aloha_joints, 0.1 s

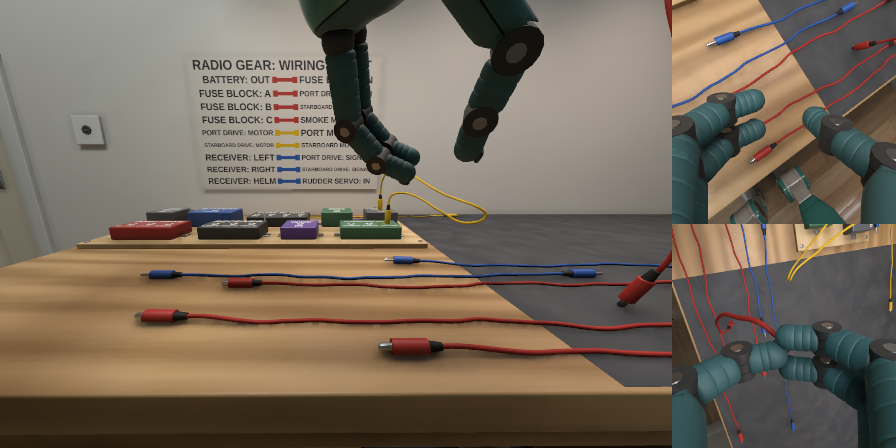R joints 129 99 -55 127 115 -95 70, 395 -240 287, 40 14 -91, 92 -11 38, 0, tips 0 -6 129, 12 3 130, -12 4 131. L joints 119 47 -65 136 -105 75 -3, 362 -70 143, 34 -47 -81, -58 -79 22, 26, tips 0 22 146, 12 -21 147, -12 -21 146. Torso joints 396. Base. Head 0 13. Camera 191 0 125, 98 0 -22, 0 -100 0
[2.079, 0.821, -1.130, 2.365, -1.837, 1.315, -0.048, 0.20, 0.000, 0.022, 0.146, 0.012, -0.021, 0.147, -0.012, -0.021, 0.146, 2.249, 1.720, -0.960, 2.214, 2.011, -1.652, 1.216, 0.00, 0.000, -0.006, 0.129, 0.012, 0.003, 0.130, -0.012, 0.004, 0.131, 0.396, 0.000, 0.000, 0.000, 0.000, 0.219]

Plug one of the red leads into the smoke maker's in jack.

[2.079, 0.821, -1.130, 2.366, -1.837, 1.315, -0.048, 0.20, 0.000, 0.022, 0.145, 0.012, -0.021, 0.147, -0.012, -0.021, 0.146, 2.271, 1.687, -0.946, 2.165, 2.015, -1.694, 1.213, 0.00, 0.000, -0.003, 0.126, 0.012, 0.001, 0.129, -0.012, 0.000, 0.129, 0.396, 0.000, 0.000, 0.000, 0.000, 0.219]
